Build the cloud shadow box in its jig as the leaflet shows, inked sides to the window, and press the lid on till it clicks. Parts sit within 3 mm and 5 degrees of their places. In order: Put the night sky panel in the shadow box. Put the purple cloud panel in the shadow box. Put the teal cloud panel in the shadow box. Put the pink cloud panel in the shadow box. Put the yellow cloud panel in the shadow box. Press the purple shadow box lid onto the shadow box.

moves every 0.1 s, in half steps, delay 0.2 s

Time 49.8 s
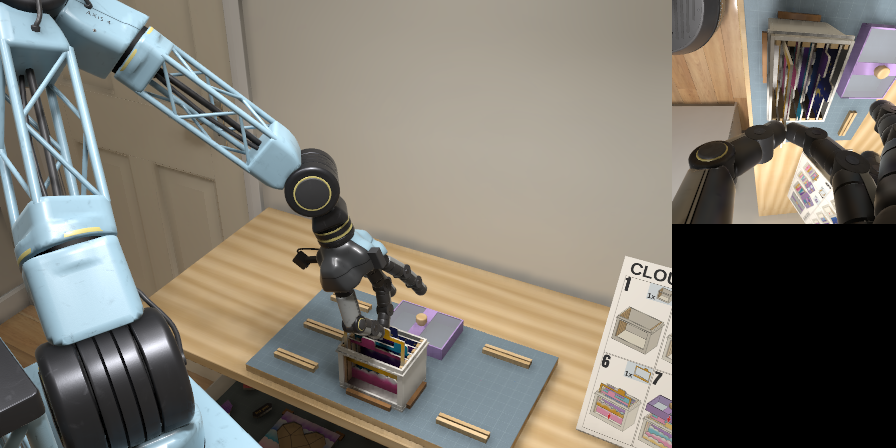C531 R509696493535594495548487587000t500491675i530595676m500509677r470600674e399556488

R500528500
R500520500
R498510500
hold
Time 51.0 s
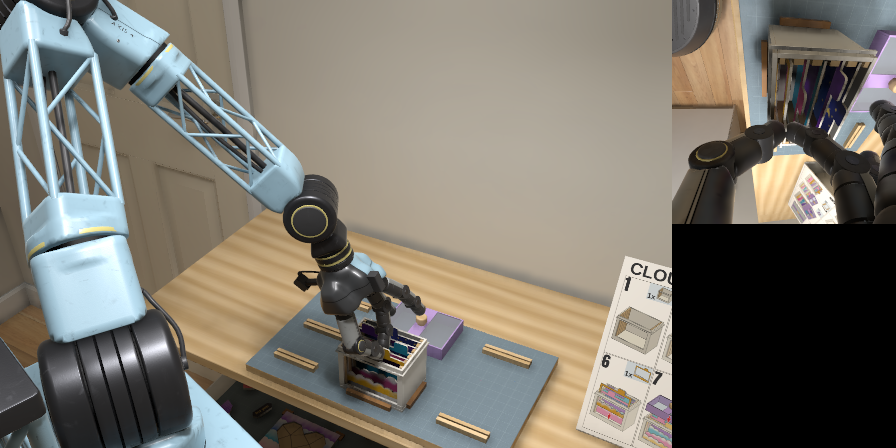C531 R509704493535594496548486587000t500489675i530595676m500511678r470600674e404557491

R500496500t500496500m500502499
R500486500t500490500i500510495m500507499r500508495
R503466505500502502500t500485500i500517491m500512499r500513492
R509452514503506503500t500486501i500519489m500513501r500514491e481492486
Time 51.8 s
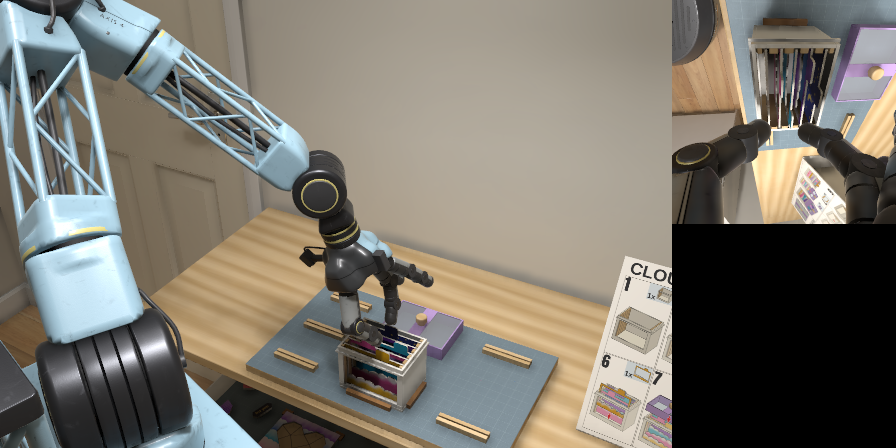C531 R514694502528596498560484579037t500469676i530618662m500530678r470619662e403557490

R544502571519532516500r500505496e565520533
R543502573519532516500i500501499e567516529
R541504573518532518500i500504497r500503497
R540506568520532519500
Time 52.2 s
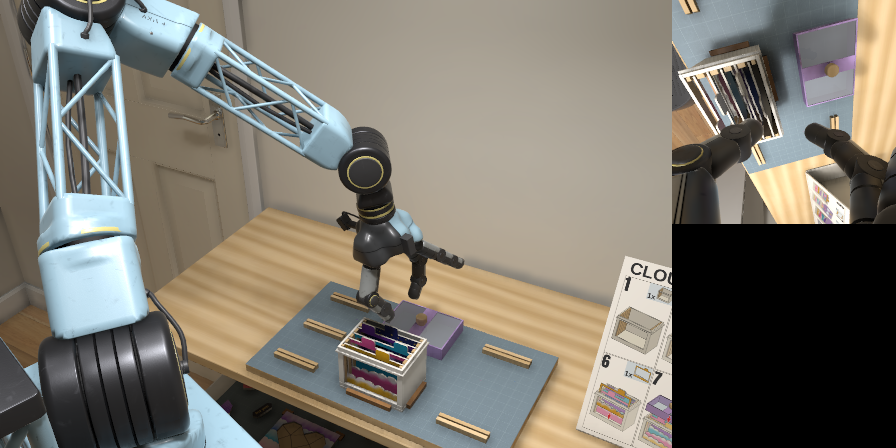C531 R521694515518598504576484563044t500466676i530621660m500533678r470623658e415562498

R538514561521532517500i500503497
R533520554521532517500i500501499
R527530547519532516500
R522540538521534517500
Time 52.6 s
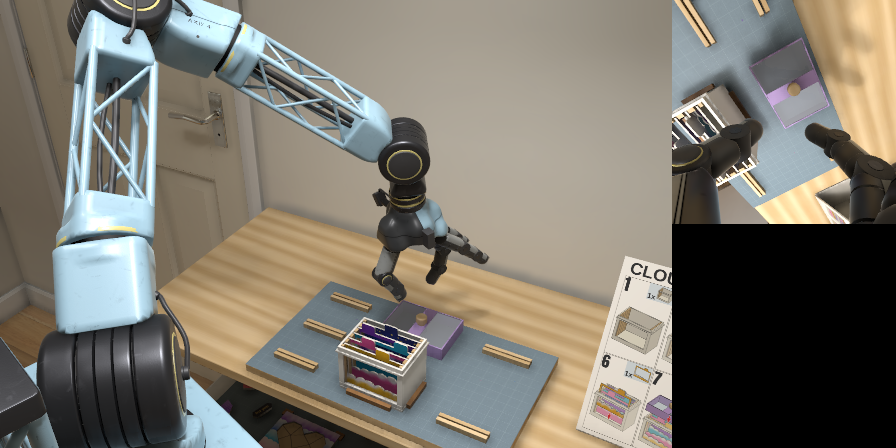C531 R529697530506599515591489539044t500465676i530625656m500533678r470624657e428566503

R514558521521534517500
R507570508521532517500
R502568500517526514500
R500554498514520511500
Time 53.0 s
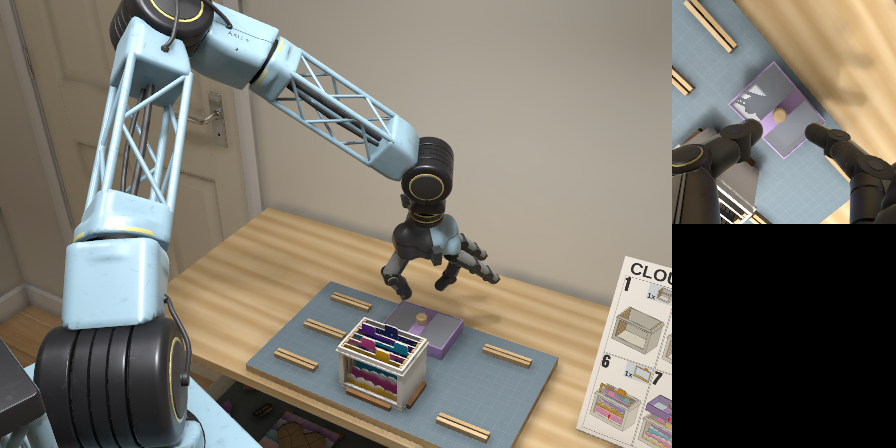C531 R532708534500597525598496519044t500465676i530625656m500533678r470624657e441571507

R498530498509512506500
hold
R498500498
R500500498
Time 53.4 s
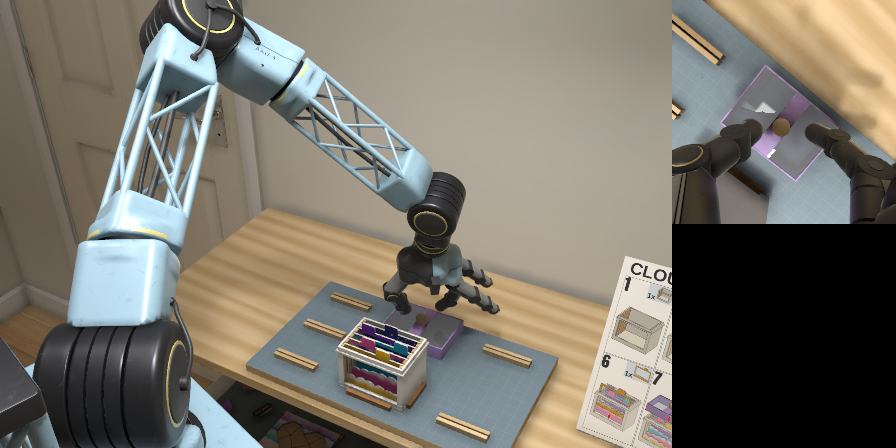C531 R532715534497595531600500509044t500465676i530625656m500533678r470624657e447574508

hold
hold
R498512500t500504500m500496500
R498524502498500500500t500506500m500495500
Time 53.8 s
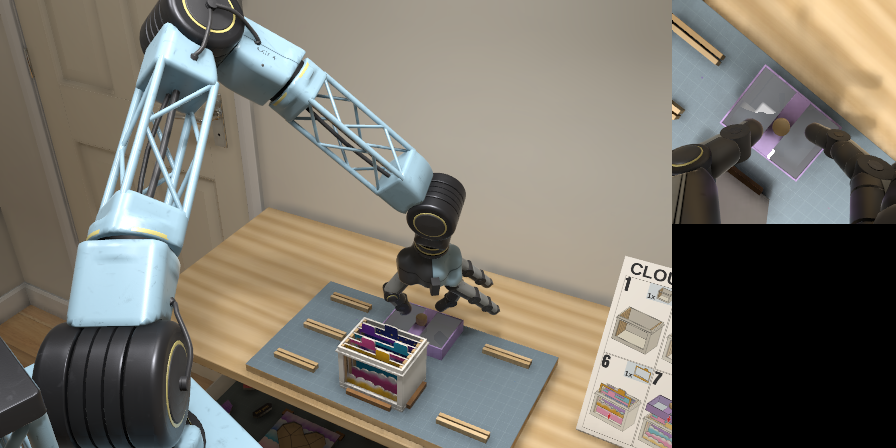C531 R532715534497595532600500509044t500465676i530625656m500533678r470624657e447573508

R500530502m500495500
R500526500t500506500m500495500
R500518498t500506500m500495500
R500510498t500506500m500495500
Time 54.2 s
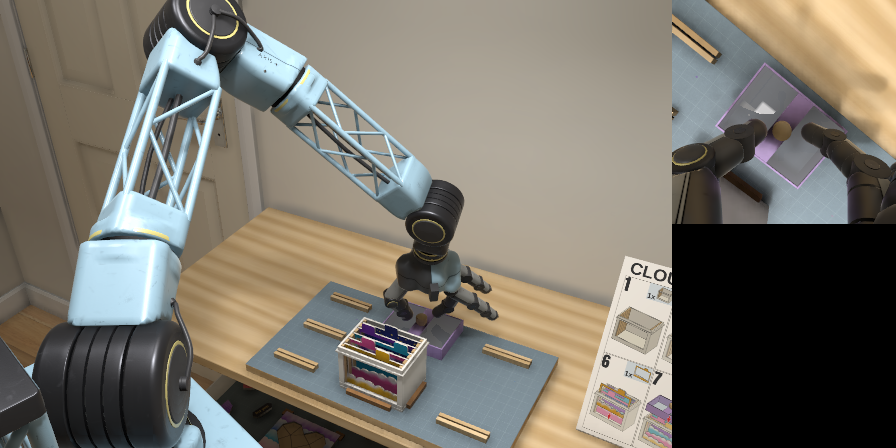C531 R532720534497595531600500509033t500471676i530625656m500528678r470624657e448577509

Rt500506500m500495500
Rt500506500m500495500
Rt500506500m500495500
Rt500506500m500495500
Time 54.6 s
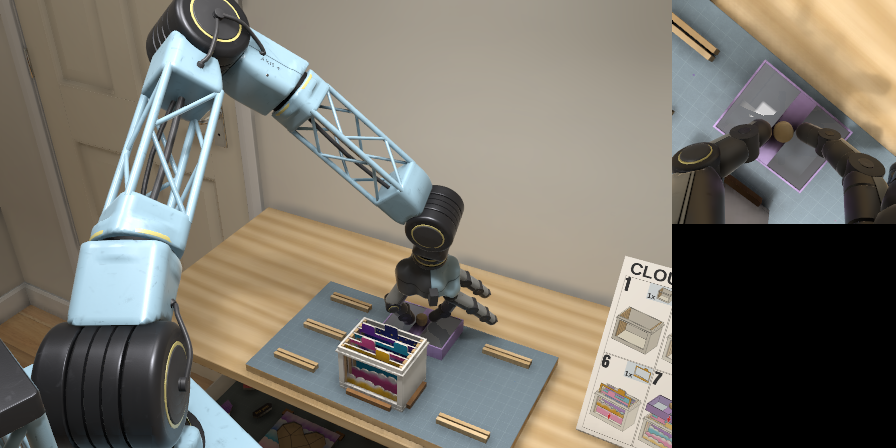C531 R531721534497595531600500509023t500476676i530625656m500522678r470624657e448578510

Rt500506499m500495500
Rt500506497i500499501m500492497r500499501
Rt500514494i500493506m500480491r500494505
Rt500522490m500469484r500493506
Rt500523490i500493506m500467483r500492506
R502498500t500523490i500492506r500492506
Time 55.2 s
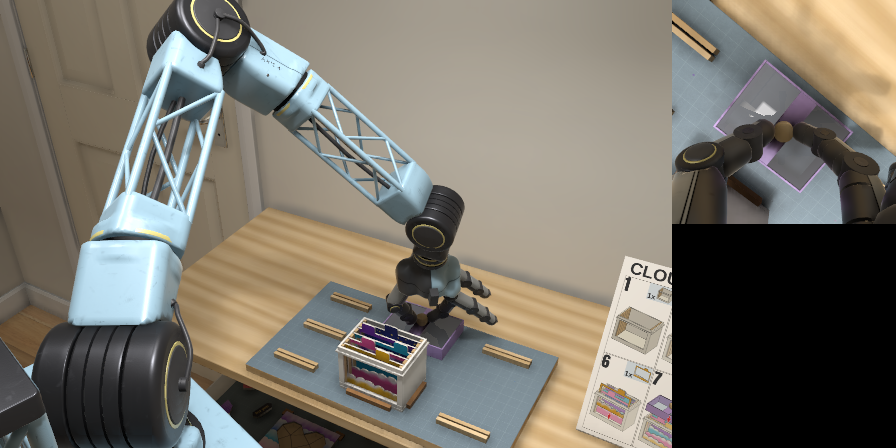C531 R531721534497595531600500509015t500479676i530620661m500518678r470620661e448578510

R502484500i500492506r500492506
R500466500t500519492i500492506m500471486r500492505
R500442500t500514495i500492505m500479491r500492505e479466483
R498424498t500510497i500492505m500485494r500492505e475456476
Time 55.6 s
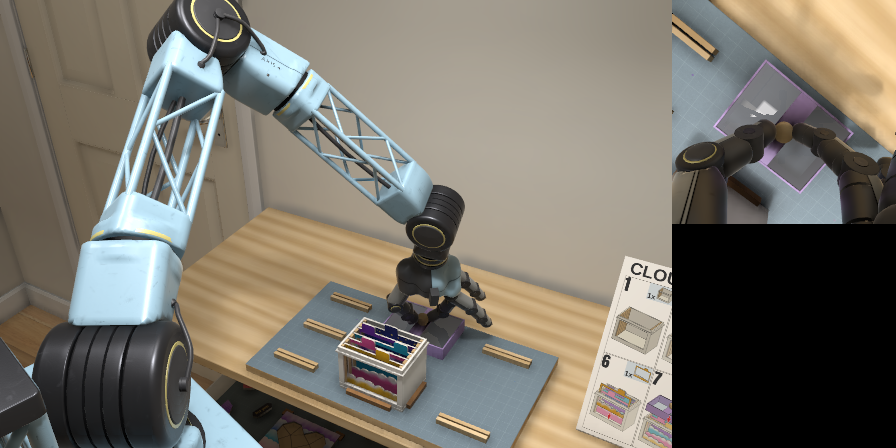C531 R532719534497595531600500509014t500480675i530613666m500518678r470612667e448575509

R497408497t500511496i500492505m500483493r500492505e470442467
R492402488t500514495i500492504m500479492r500492505e468434458
R482406469500500498500t500516493m500476489r500492504e464430451
R470420450t500518492m500473487e459428446
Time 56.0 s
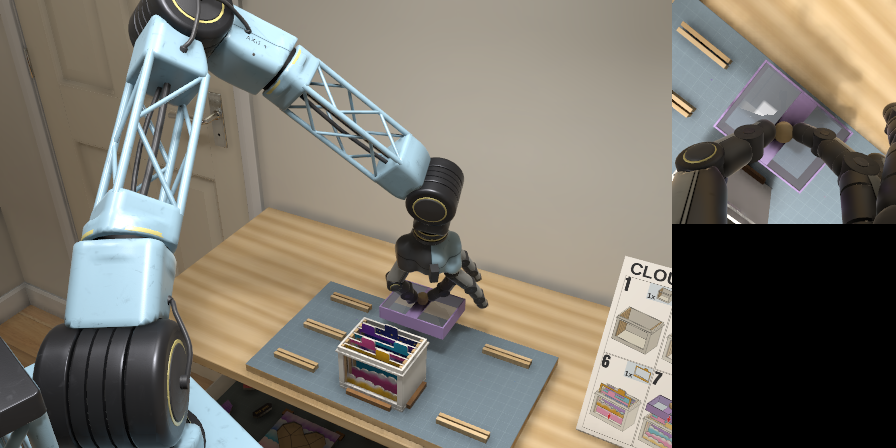C531 R531700533498595531600499509015t500479676i530603673m500518678r470602673e442564502

R456444431501500496500t500520491i500496502m500470485e459432444
R449470417501500496500t500522490i500496502m500467483r500497501e463440447
R442492410501500496500e470450450
R444502410501500496500e475456454
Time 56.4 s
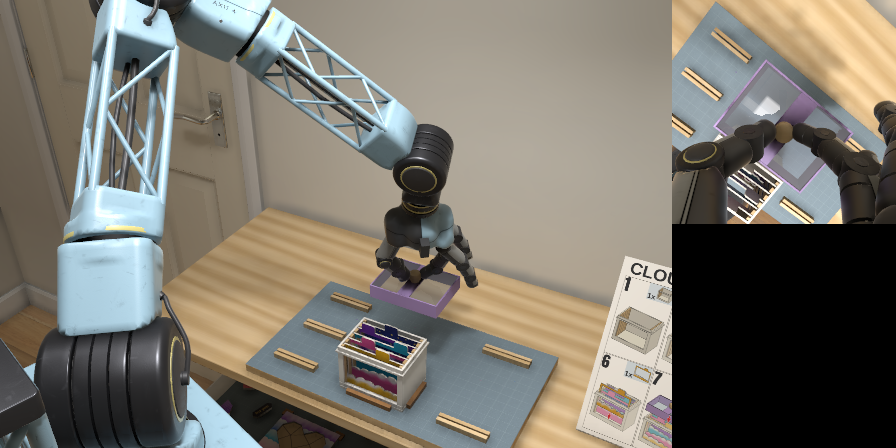C531 R524689522500595532600497509015t500480675i530598675m500518678r470596676e433550491

R447510415e482466461
R455516427500498498500e489478475
R471528455
R487534483t500516494i500498501m500475489r500499500
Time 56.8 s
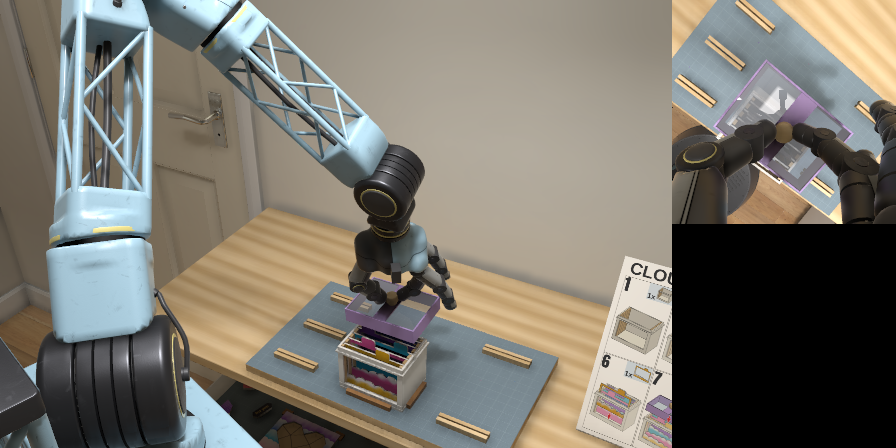C531 R512690503503594534599494509014t500480675i530595676m500518678r470594676e430542482

R498526498t500513495m500479491r500498501
R500510498t500510497i500498501m500484494
Rt500511496i500499500m500483493r500500501
Rt500510497m500484494r500501500
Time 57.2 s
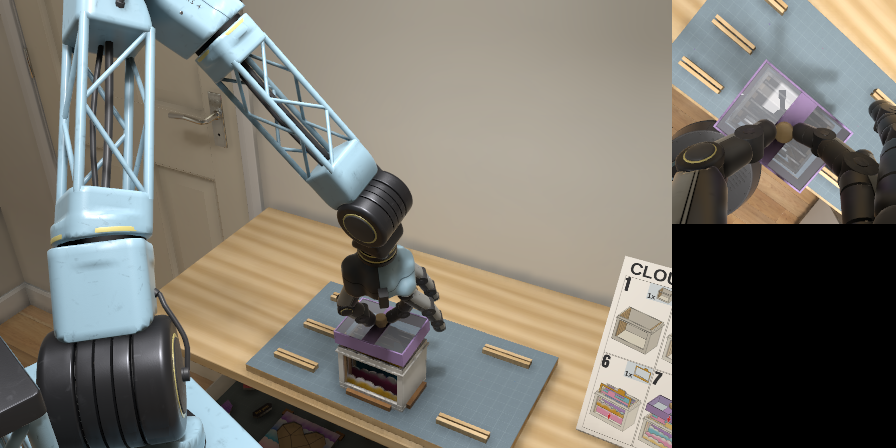C531 R511695501503594533599494509015t500480675i530594677m500518678r470593677e431545485

Ri500501499
R498504500
R496506499498500500500
R498510500
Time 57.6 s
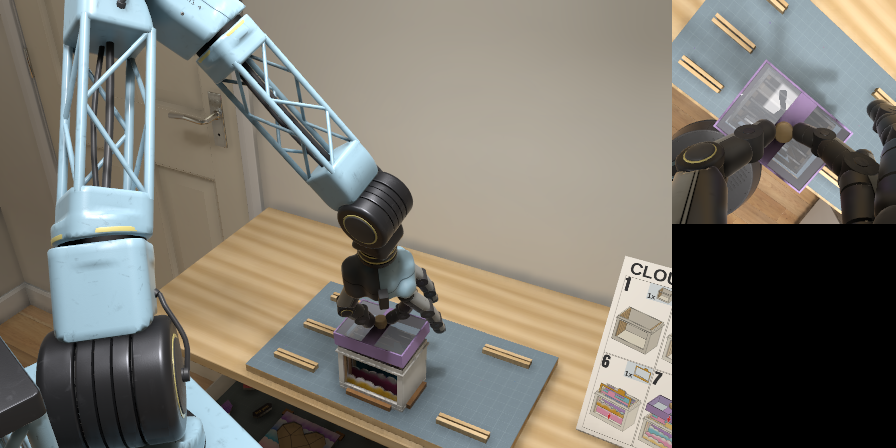C531 R511695500503594533599494509015t500479676i530593677m500518678r470594677e431545485

R500510500
R504508501
R506504501500500502500
R506502501499500504500
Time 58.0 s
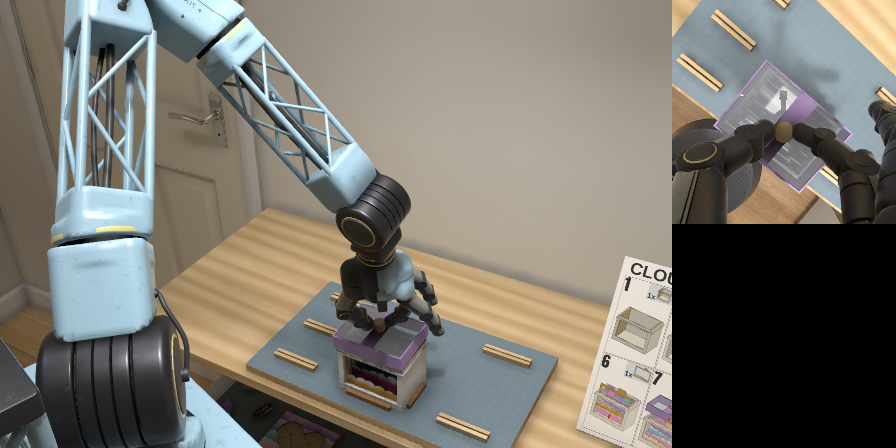C531 R510697500503595533599494509015t500479676i530594676m500518678r470594677e431546487

R506504501499500506500
R504506501496500507500
R502508500496500507500
R502508500499500506500
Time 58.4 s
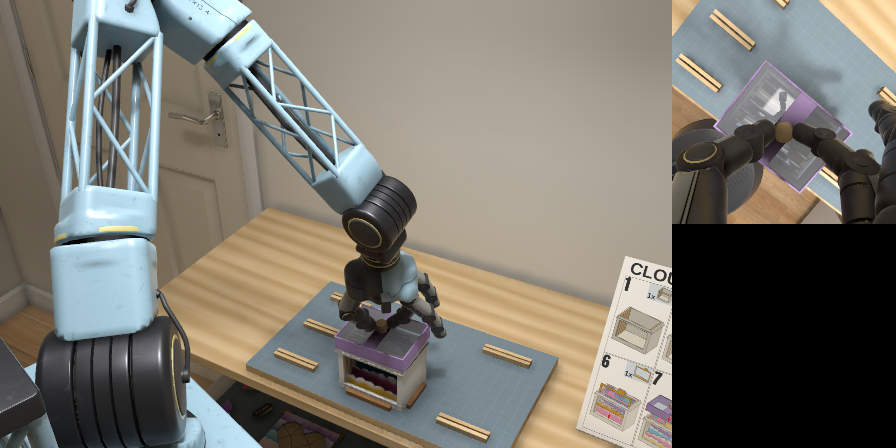C531 R511698501500595532600497509015t500479676i530594676m500518678r470594677e434548488

R502510500
R502510500
R500512500t500512496m500483493r500501499
R500514500t500514495m500479491
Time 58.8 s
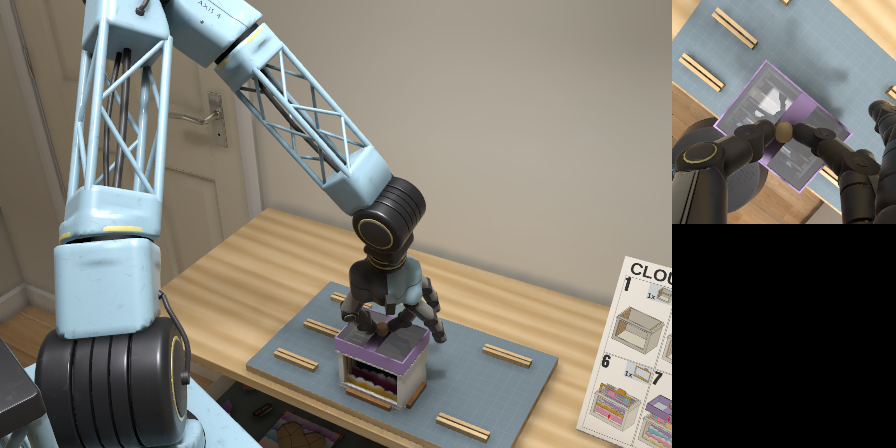C531 R511699501497595531600500509015t500479676i530594676m500518678r470594677e436549490

R500514500t500516494m500476489
Rt500518492m500473487
R500514500t500520491m500470485
Rt500522490m500467483
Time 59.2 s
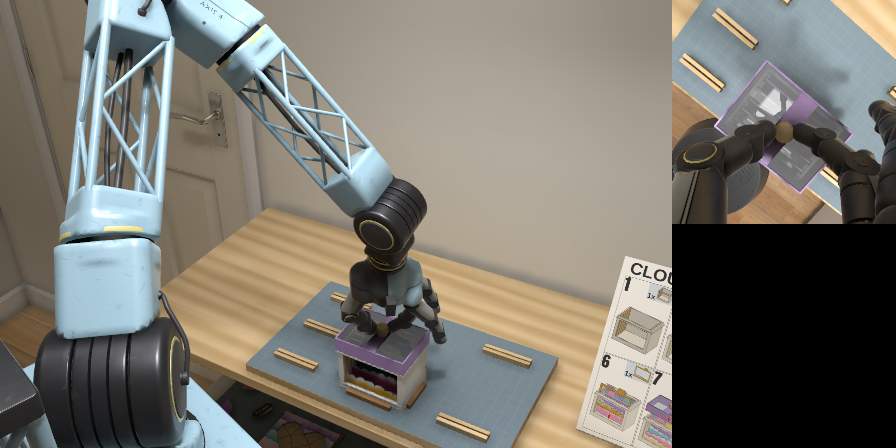C531 R511700501496595531600501509015t500480675i530594676m500518677r470595676e437549490

hold
Rt500516494m500476490
R500512500t500505499m500493498
R500508500t500499500m500500501
R500506500m500501500
R500504500t500498500
R500502500m500501500
R500500498t500496500m500503500
R500494498t500491500i500511494m500508500r500511494
R500486500t500486500i500520489m500513500r500517491
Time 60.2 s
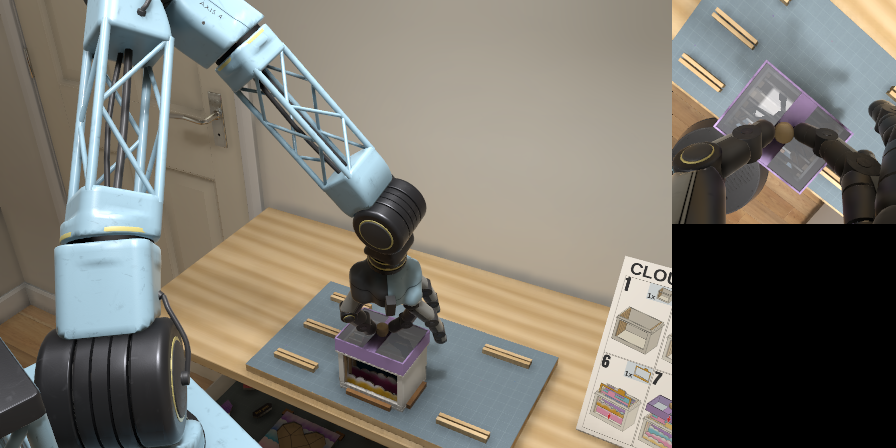C531 R511699501497595531600500509019t500478675i530594676m500521678r470595676e436549490

R500468500t500486501i500520489m500513501r500517491e483482482
R500452500t500488501i500515490m500512501r500516490
R500434500i500512491m500507500r500514489
R500422500i500509492r500511491
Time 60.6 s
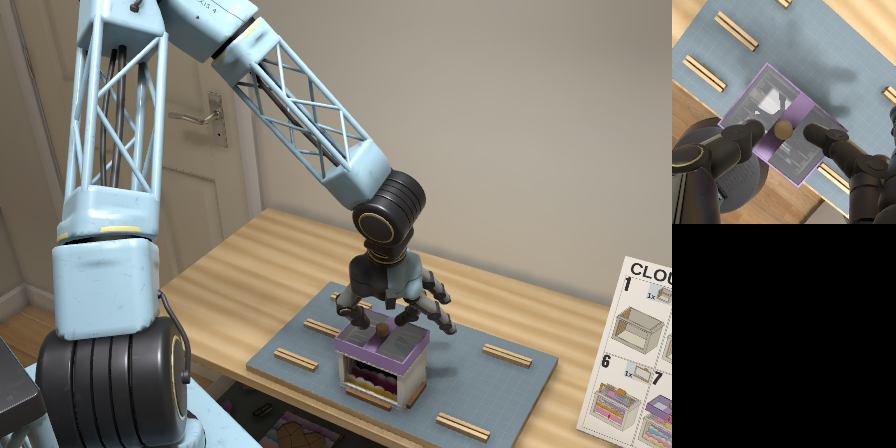C531 R511694501497595531600500509047t500464676i530614665m500534678r470613666e433545486

R502418500i500507494
R500422500i500504497r500504497
R500434500
R500450500
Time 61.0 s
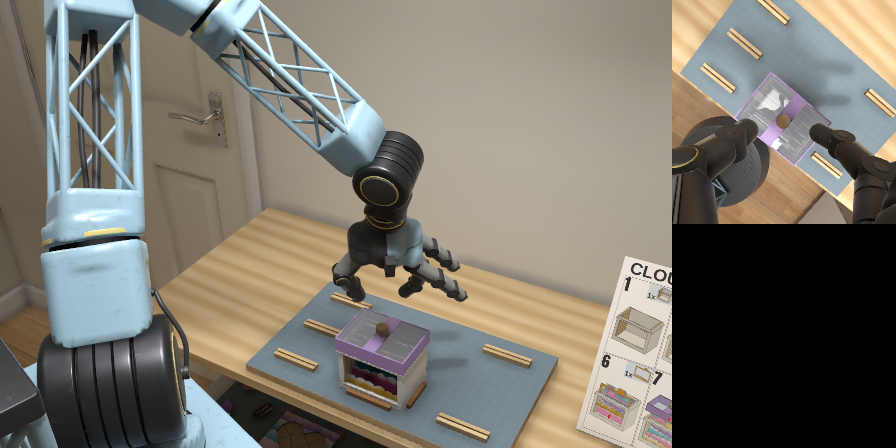C531 R511677501497595531600500509054t500460676i530624657m500538678r470624657e427535473

R502474502
R502492502
hold
hold
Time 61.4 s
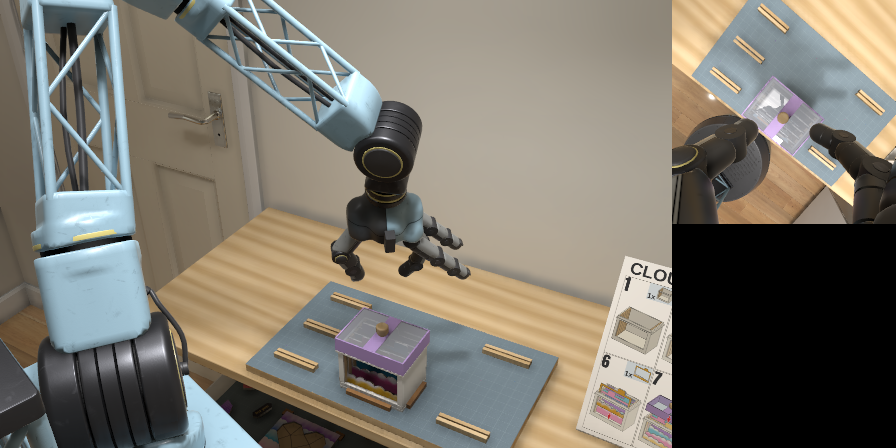C531 R512671501497595531600500509054t500460676i530625657m500538678r470625657e424532469

hold
hold
hold
hold
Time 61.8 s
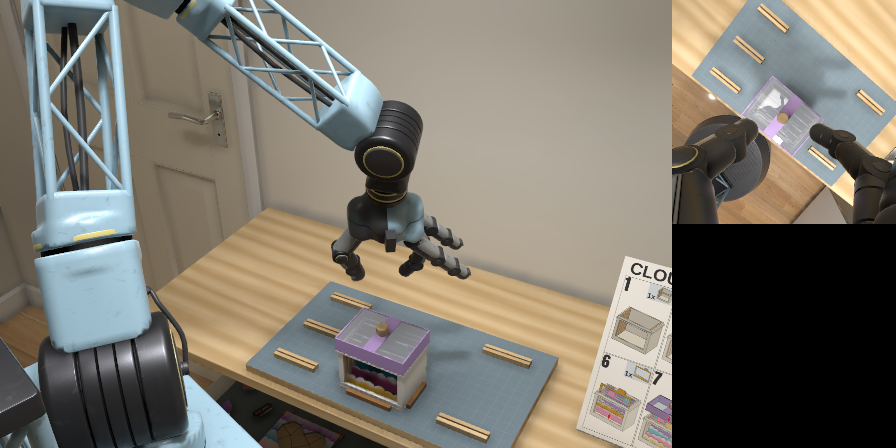C531 R512671501497595531600500509054t500460676i530625657m500538678r470625657e425532469

hold
hold
hold
hold
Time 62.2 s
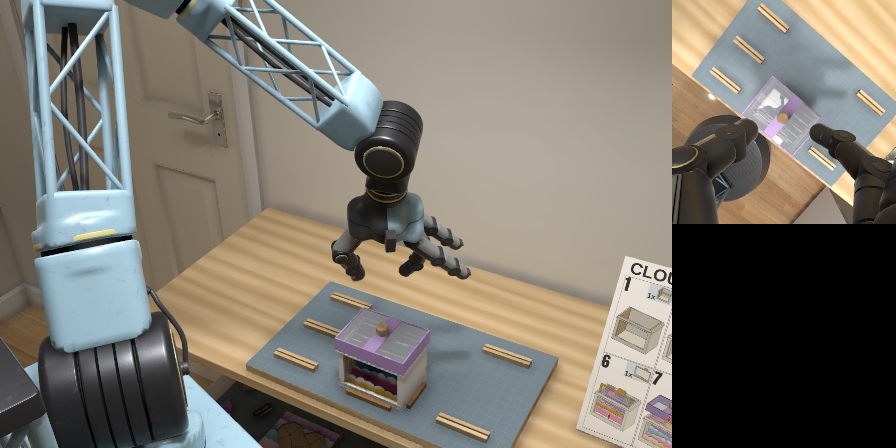C531 R512671501497595531600500509054t500460676i530625657m500538678r470625657e425532469

hold
hold
hold
hold
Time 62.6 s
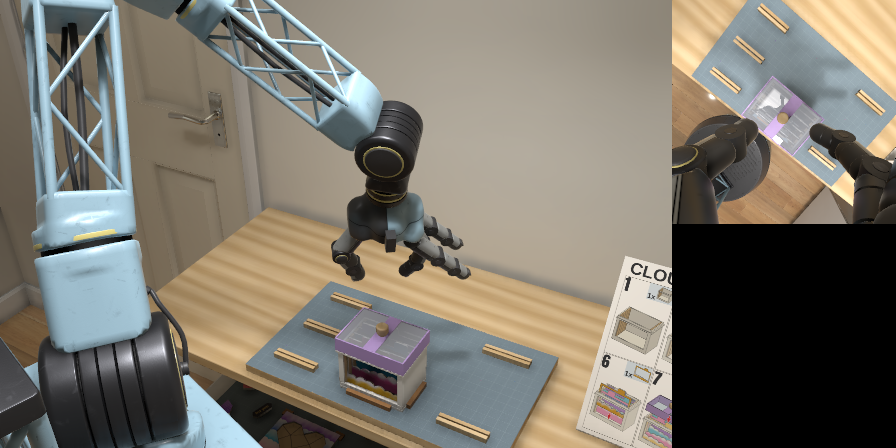C531 R512671501497595531600500509054t500460676i530625657m500538678r470625657e425532469

done
